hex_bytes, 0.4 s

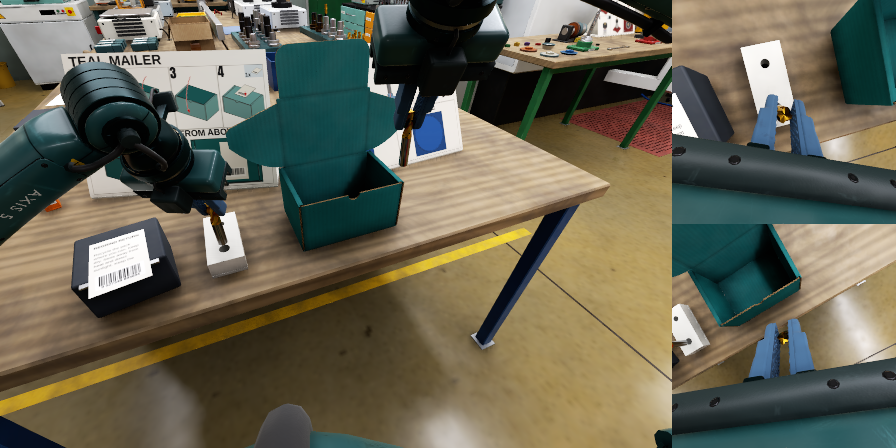R 90 141 368, -2 88 47, 100 -2 7, 11. L -191 282 371, 4 88 47, 100 -1 -7, 15. Base. Camera 405, 0 65 76, 100 0 0

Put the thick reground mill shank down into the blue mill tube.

800800800800800800FF87F1B245F87307F29B0FF4800800800
